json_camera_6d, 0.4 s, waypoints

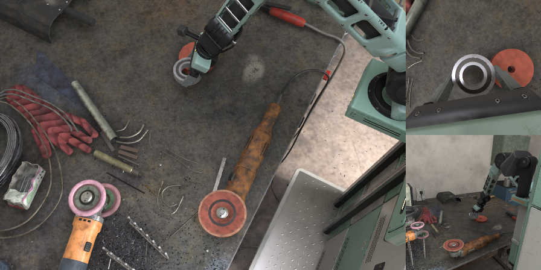R -44 -200 1214, -43 33 84, 17 -89 43, 89. Camera 1096, 1 -43 -90
{"arm": {"position": [-0.044, -0.200, 1.214], "rotation": [-0.887, -0.331, -0.323, 0.174, -0.885, 0.431], "gripper": 0.089}}

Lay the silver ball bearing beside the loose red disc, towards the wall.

{"arm": {"position": [-0.108, -0.309, 1.287], "rotation": [-0.860, -0.422, -0.286, 0.285, -0.863, 0.417], "gripper": 0.074}}
